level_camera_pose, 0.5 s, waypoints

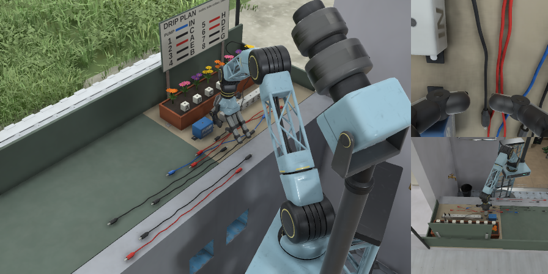R 84 1337 1614, -7 100 -7, 72 0 -69, 23, tips 0 -24 158, 30 122 159, 0 22 160, -30 123 159. Camera 2276, 0 65 76, 100 0 0
R521834653493600493572500431023t500500500i500500500m500500500r500500500

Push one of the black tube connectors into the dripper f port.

R521840654493600493572500430023i500503497r500503498
